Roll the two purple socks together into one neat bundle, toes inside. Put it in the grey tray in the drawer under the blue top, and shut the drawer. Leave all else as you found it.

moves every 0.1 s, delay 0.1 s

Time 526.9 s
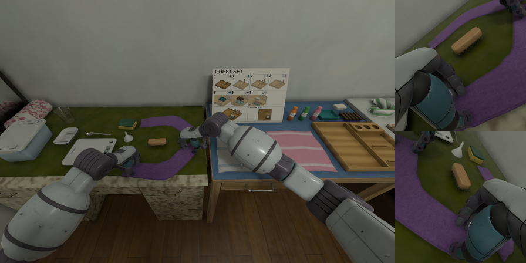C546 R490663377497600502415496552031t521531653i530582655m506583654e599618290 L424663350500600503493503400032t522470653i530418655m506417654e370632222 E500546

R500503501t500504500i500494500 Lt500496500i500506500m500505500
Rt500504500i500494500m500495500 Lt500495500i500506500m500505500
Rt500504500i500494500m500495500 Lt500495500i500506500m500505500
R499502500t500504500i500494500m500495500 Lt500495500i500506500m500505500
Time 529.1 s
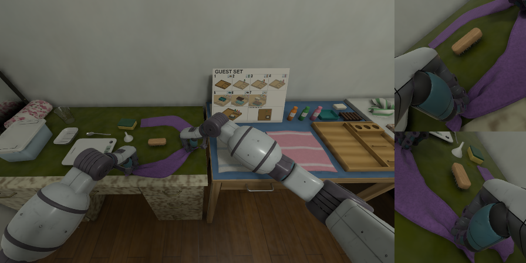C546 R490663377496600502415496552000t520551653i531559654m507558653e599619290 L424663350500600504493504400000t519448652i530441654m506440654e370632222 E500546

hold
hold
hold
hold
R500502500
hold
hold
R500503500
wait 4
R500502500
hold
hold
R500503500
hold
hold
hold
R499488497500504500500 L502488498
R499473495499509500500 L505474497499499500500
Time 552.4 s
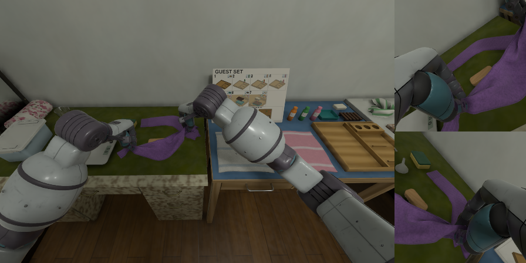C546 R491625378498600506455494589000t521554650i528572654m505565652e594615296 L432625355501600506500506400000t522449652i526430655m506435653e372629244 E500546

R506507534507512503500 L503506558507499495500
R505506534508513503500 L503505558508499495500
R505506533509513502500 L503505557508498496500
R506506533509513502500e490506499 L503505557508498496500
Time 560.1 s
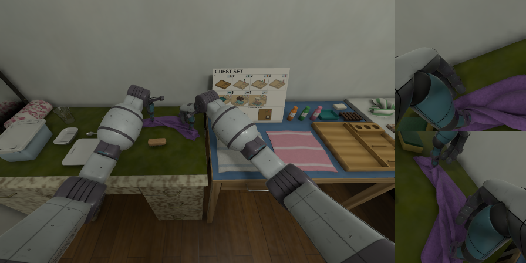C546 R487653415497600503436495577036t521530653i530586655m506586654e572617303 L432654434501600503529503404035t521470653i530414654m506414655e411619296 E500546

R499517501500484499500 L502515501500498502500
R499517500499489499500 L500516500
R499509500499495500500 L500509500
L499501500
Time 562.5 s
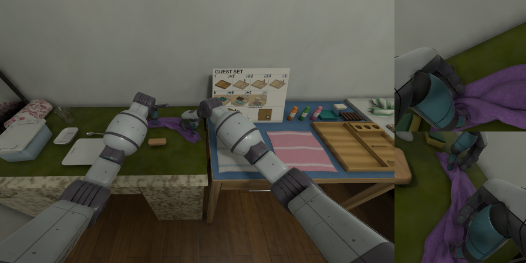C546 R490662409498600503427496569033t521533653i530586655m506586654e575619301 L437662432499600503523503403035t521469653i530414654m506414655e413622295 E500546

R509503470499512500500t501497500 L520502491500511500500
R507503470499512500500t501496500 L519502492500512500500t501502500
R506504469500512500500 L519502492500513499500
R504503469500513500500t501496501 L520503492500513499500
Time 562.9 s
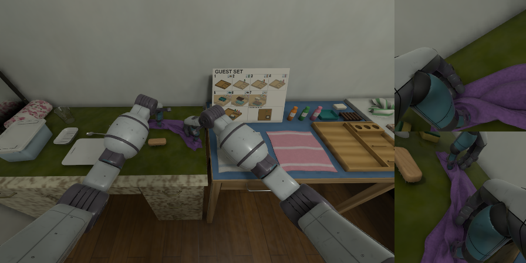C546 R494662397498600503440496580034t521531652i530586655m506586654e582626290 L444662429499600504507504400035t521469653i530414654m506414655e412624292 E500546

R503503468499514500500 L520503491499513500500t501502500
R502504469499514500500 L521503491499514500500
R501504469499514500500 L520502490500514499500
R499504469499514500500t501496501i501500499 L520502490500514499500t501502501
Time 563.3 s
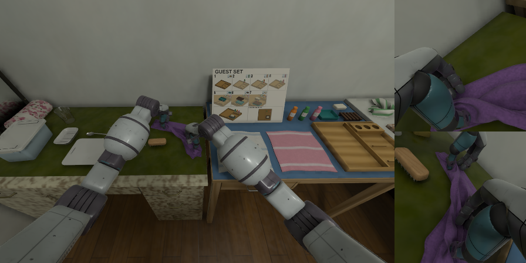C546 R495662385498600504456496590034t521531653i530586655m506586654e584634280 L452662425500600503488503401036t521470653i530414654m506414655e411624291 E500546

R498504468499514499500 L520503489500514499500
R497504469499514499500 L521503488499515500500
R496504469500514499500 L520503486499515500500
R495504469500515499500t501497501i499501500 L521503486500514499500
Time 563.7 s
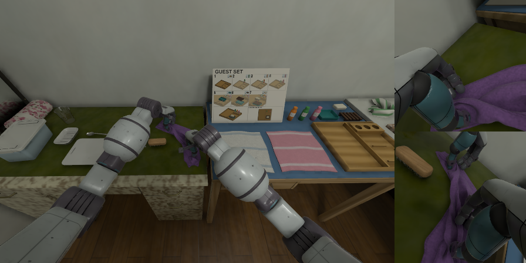C546 R494662373498600503474496597035t521531653i531586654m506586654e582640270 L460662420500600503469503405036t521470653i530414654m506414655e409625290 E500546

R495504469499515500500t500503500i499499500m500499500 L521503484500514499500t502501501
R494504469499514500500t501506499i499496500m500498500 L520503483499514499500
R494504469500513499500t500505499m500497499 L519503481499513499500
R494503469500513499500 L519503480500513499500
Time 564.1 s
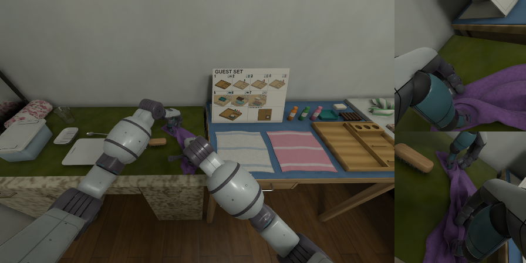C546 R492662360498600504494496600028t522537652i530584654m506585654e576646261 L468662414501600503451503413035t521470654i530414654m506414655e407625289 E500546

R494503469499512499500t500498501m500498500 L519504478500512500500
R494503469499512499500t500497501i500499500 L517503476499512500500
R495503472499510499500t500496501i501500500m500500501 L515503478499510499500t502502500
R496503477499508499500 L511503482499508499500
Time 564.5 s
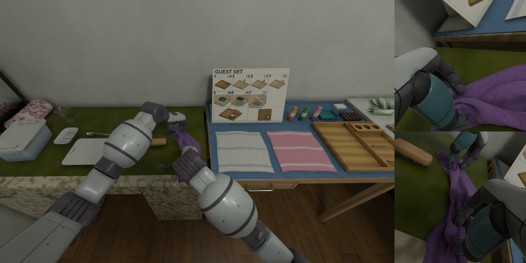C546 R489662348499600504511496599024t521538652i530583654m506583654e570651252 L475662405501600503437503422035t521470654i530414654m506414655e405626286 E500546

R498504486 L507503488
R498503493i499499500m500499500 L504503494
Lt502501500
Rt500496501
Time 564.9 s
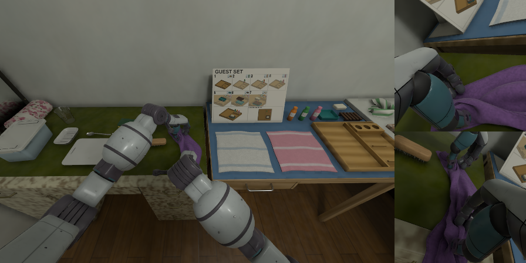C546 R489662343500600504515496599026t521537652i530584654m506583654e567653247 L478662401501600503433503426036t522470653i530414654m506414655e404627284 E500546

R500503500500501500500
hold
hold
R499504497 L500503498t501500500
R499504496 L499503496
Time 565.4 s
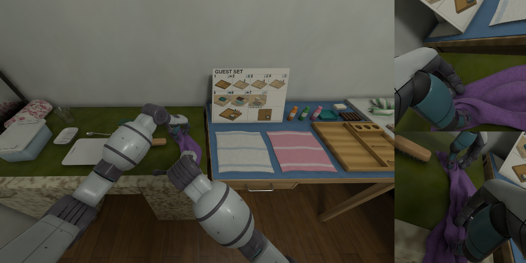C546 R489662343500600504516496599026t521537652i529583654m506582654e567653247 L478662401502600502433503426036t522470653i530414654m506414655e404627284 E500546

R498504494 L498503495
R498504495 L498503496t501501501
R499504496
R500502498 L500501499t501505501i500498500m500498500
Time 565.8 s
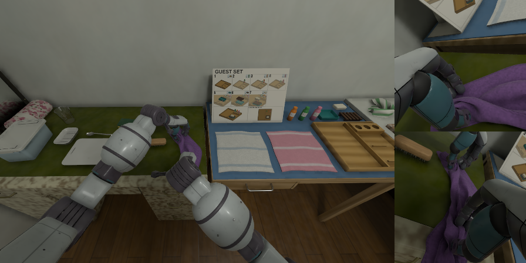C546 R488662342500600504516496599026t521537652i529583654m506582654e566653246 L477662399502600502433503426034t522468653i530414654m506414655e403628283 E500546

R500489499t500495501i500501500m500502500 L500490499t500507501
R502475499t500493501i500503500m500504500e498497512 L500478498i500499500m500499500
R511465498504499499500t500493501i500505500m500506500 L500470493501499499500t500508500i500496500m500497500
R524466495508499499500 L502474484501498499500t499506500i500493500m500493500
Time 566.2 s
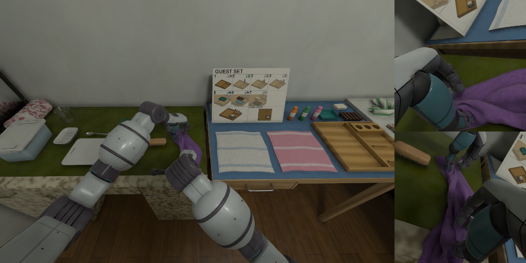C546 R489655341500600504516496599033t521531653i529585654m506585654e566653247 L477656398502600503433503425041t522474654i530413654m506412655e402627283 E500546

R540473491513499499500t500497500 L503482473502496499500t499504499m500494500
R550478488517499499500e561493472 L503488467502495499500
R556482487519498498500e572488464 L503492464502494499500
R556484486519498498500t500503500i500498500m500498500e574483460 L504493464502494499500
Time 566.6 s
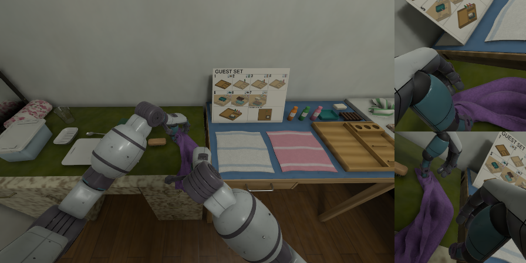C546 R505644338501597524514476596040t521528653i529588655m506588655e581651243 L478649388503600506438506422053t521479653i530406655m506406655e398629277 E500546

R557489484519498498500t500506500i500495500m500495500e574476452 L504494463501494498500
R557493482519499499500m500495500e575469445 L503495463501494498500
R556500478519499499500t500505500i500495500m500495500e573460438 L504495463502494499500
R555508474518498498500t500503499i500498499m500499499e568453434 L504498463502494499500
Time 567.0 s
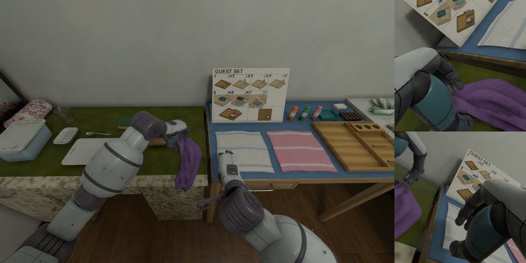C546 R528639332502588548511452587031t521533653i529584655m506584655e611642224 L479646373505599509446510417053t521479653i530406655m506406655e394634266 E500546

R554514472518498498500t501510498i500493499m500497499e560448434 L504499464502494499500
R552517471517498498500t500499500i501500500m499500500e551446439 L503501464502494499500
R551519470517499498500t500504499i500497500m500498500e542446446 L503501464502495499500
R551521471517499498500t499496501i500502501m500500501e533449455 L503500464501495499500
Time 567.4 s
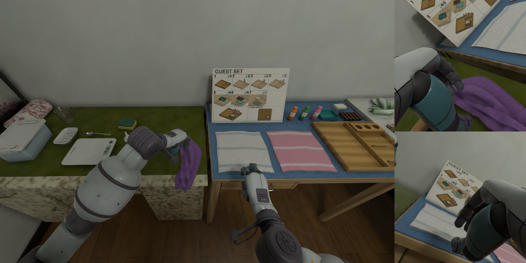C546 R549643322502574567507433574023t522538652i530580654m505582654e636622199 L480646358506599513453514413053t521479653i530406655m506406655e393639253 E500546

R550525472518499498500t500502500i500498500m500499500e525456464 L504500464501494499500
R548530475518498498500t500497501i500502500e517467475 L504501464502494499500
R539539481518498498500i500501500e503489485 L504502466502494499500
R530548489518499498500e489512493 L503502468502495499500
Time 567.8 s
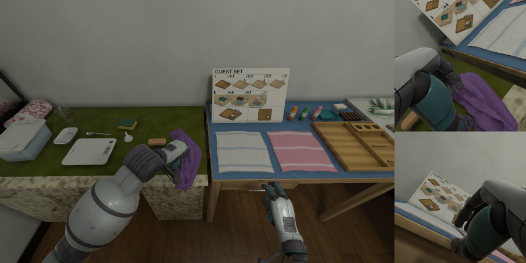C546 R568652312501555584504416555023t522537653i530580654m505581654e648603184 L481646344507598516461518410053t521479653i530406655m506406655e393643240 E500546

R519555497517499498500 L503502472501495500500
R512558502516499498500 L502503475501496500500
R508559504515499499500t500499500 L503503477501496499500
R507554504513499499500 L502502479501497499500
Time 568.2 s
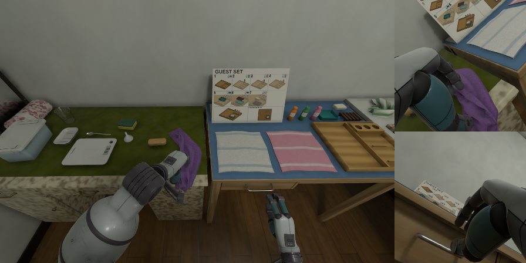C546 R575672311500533594500406533025t522535653i530581654m505581654e641612184 L482647333507598519467520408053t521479653i530406655m506406655e394646227 E500546

R504535502508499499500 L502502486
L501501494500499500500
R500502500
hold
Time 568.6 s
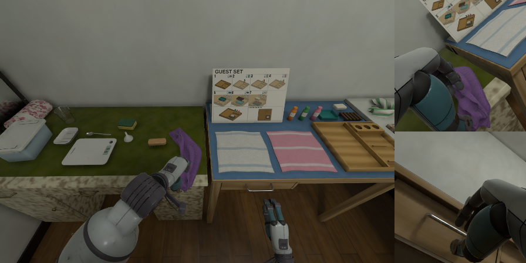C546 R577683312499523597499403523026t521535653i530581654m505581654e632624188 L483647328507598520470521407053t521479653i530406655m506406655e395647221 E500546

hold
Le492497506
Le480490514
Le472484520
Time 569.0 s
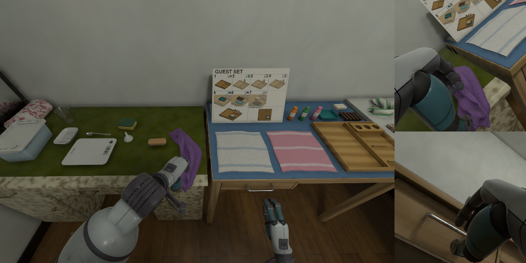C546 R577683312499523597499403523026t521535653i530581654m505581654e632623188 L483647328507598520470521407053t521479653i530406655m506406655e394647221 E500546

Le470481522
Le471480522
Le472479522
Le473478522
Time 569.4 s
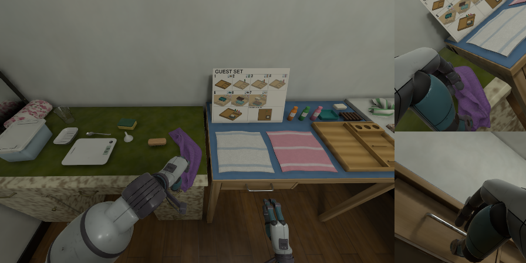C546 R577683312499523597499403523026t521535653i530581654m505581654e632623188 L483647328507598520470521407053t521479653i530406655m506406655e383640230 E500546

Le475478523
L499502500501500499500e478480518
L499506497507499498500e484490494
L500510493513497496500e492500468
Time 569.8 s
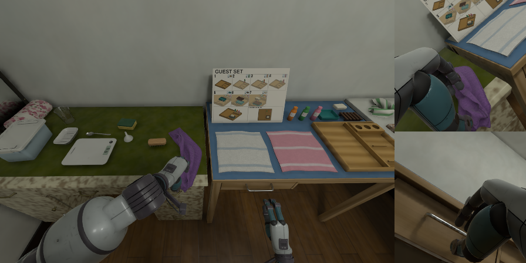C546 R577683312499523597499403523026t521535653i530581654m505581654e632623188 L483647328507597522470523407053t521479653i530406655m506406655e373631238 E500546

L500513490517496495500
L500514490518496495500
L501515490519497496500
L501515491519496496500t500499500
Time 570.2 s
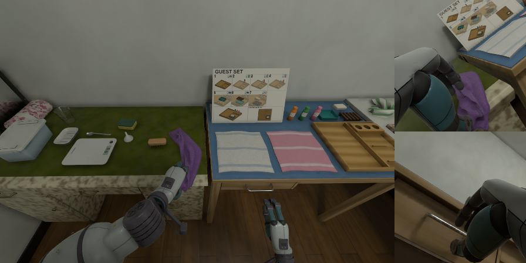C546 R577683312499523597499403523026t521535653i530581654m505581654e632623188 L483652326511589543477545413053t521479653i530406655m506406655e371633223 E500546

L501515491519496496500
L500515492519496496500e524511443
L500516492519496496500e528510445
L500517492519496496500e532510449
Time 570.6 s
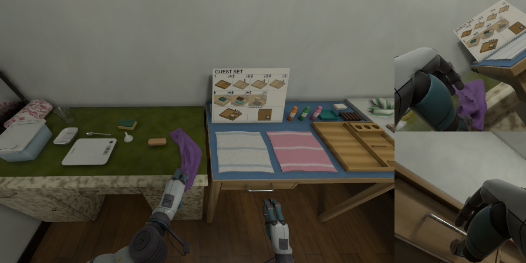C546 R577683312499523597499403523026t521535653i530581654m505581654e632623188 L483657323513575565485566427052t521478653i530406655m506406655e378637201 E500546

L500519493518497496500e525507464
L500522495517499497500e509503488
L500523497518500497500e499501508
L499524498519500497500
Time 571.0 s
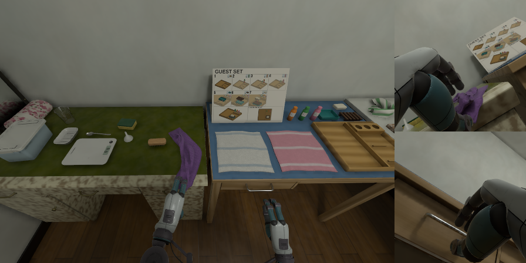C546 R577683312499523597499403523026t521535653i530581654m505581654e632623188 L483664321514556582490583445052t521478653i530406655m506406655e386639187 E500546

L501519503516500497500
L502514510511500498500
L503507517506500499500
L503503518m500501500
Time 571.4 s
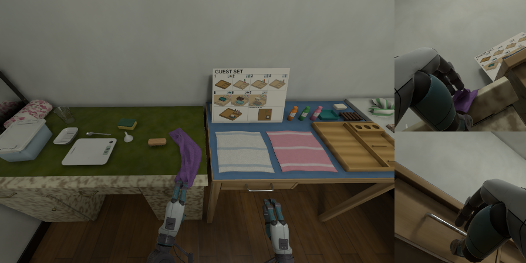C546 R577683312499523597499403523026t521535653i530581654m505581654e632623188 L483670324516538591494592462052t521478653i530406655m506406655e386641195 E500546

L502498514498500501500t500496500i500504500m500505500
L501495507495500501500i500505500m500506500
R500500500 L500492502493500501500t500496500m500506500
L500492500493500501500t500496500i500505500m500506500
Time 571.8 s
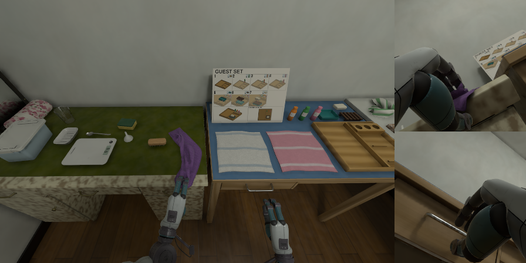C546 R577683312499523597499403523026t521535653i530581654m505581654e632623188 L484669328516541590493591459045t521475653i530409654m506411655e388643198 E500546

L500491501493500501500i500505500m500506500
L500492500493500501500t500497500i500505500m500506500
L500491500493499501500t500497500i500505500m500506500
L500491500493500501500t500496500i500505500m500506500e509502487
